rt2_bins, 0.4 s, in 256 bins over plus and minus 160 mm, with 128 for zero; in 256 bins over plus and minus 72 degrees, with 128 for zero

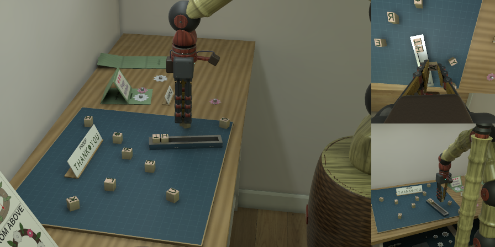R 564 -46 88, 0 -1 -100, 11 -99 1, 23. Base. Camera 331 1352 811, 14 -87 -47, -99 -16 1

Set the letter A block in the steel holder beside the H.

0 140 156 114 127 128 138 219 128 128 128
